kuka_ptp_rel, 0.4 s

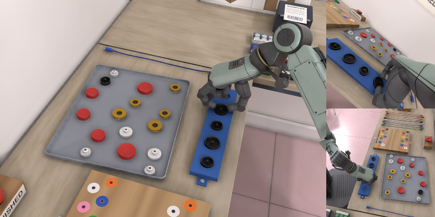R joints 69 -2 119 29 -93 -46, 329 -336 17, 0 0 -100, 97 -26 0, 17, tips 22 31 129, 23 80 131, 8 53 80, -14 50 71. Torso joints 618. Camera 563 356 681, -8 -72 -69, -100 6 5

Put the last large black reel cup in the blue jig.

PTP_REL {A1 -0.05, A2 -0.13, A3 -0.05, A4 -0.03, A5 0.17, A6 -0.05}
GRIP(14.6)
SET_thumb({thumb_x 0.1, thumb_y -1.0, thumb_z 1.5})
SET_index({index_x -0.6, index_y 3.5, index_z 1.8})
SET_ring({ring_x 0.0, ring_y 0.0, ring_z 0.9})
